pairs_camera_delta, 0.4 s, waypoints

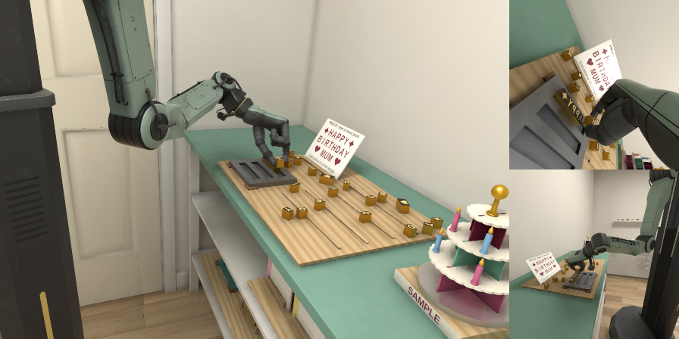R 69 -33 1110, 26 96 -9, 92 -22 32, 6, tips 20 39 148, 21 75 150, 9 54 75, -13 51 67. Base. Camera 452, 6 -92 -38

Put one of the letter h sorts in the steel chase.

position x=-1 y=+12 z=+4 rotation rx=-0.2 ry=+0.1 rz=+0.3 grip=-6 thumb thumb_x=+2 thumb_y=+9 thumb_z=-2 index index_x=+1 index_y=-9 index_z=-2 middle middle_x=+0 middle_y=+0 middle_z=+0 ring ring_x=+0 ring_y=+0 ring_z=+0 | base forward=+0 left=+0 turn_left=+0.0
